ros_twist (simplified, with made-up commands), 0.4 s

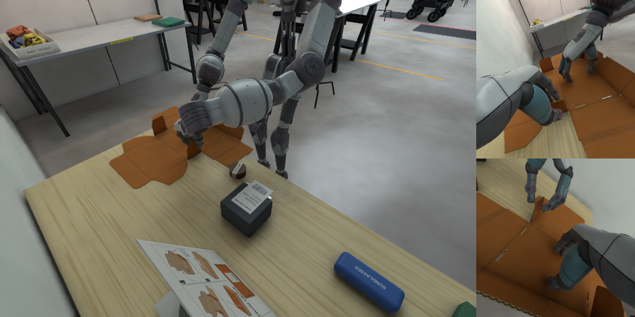R 630 4 23, 0 -1 -100, 100 1 0, 67, tips 21 15 153, 30 103 154, 6 101 154. L 748 134 72, -26 -8 -96, -7 100 -6, 24, tips 21 -36 153, 30 -81 155, 6 -81 155. Base. Camera 1155 769 643, -53 -52 -67, -69 73 -2

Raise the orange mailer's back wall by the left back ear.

right_twist: {linear: {x: 0.000, y: 0.000, z: 0.000}, angular: {x: 0.00, y: 0.00, z: 0.00}}
right_gripper: {position: 0.069}
right_thumb: {thumb_x: 0.000, thumb_y: -0.010, thumb_z: 0.001}
right_index: {index_x: 0.000, index_y: 0.003, index_z: 0.001}
right_middle: {middle_x: 0.000, middle_y: 0.000, middle_z: 0.000}
left_twist: {linear: {x: 0.000, y: -0.004, z: -0.004}, angular: {x: 0.00, y: 0.00, z: 0.00}}
left_gripper: {position: 0.025}
left_thumb: {thumb_x: 0.000, thumb_y: 0.000, thumb_z: 0.000}
left_index: {index_x: 0.000, index_y: 0.000, index_z: 0.000}
left_middle: {middle_x: 0.000, middle_y: 0.000, middle_z: 0.000}
cmd_vel: {linear: {x: 0.000, y: 0.000}, angular: {z: 0.000}}
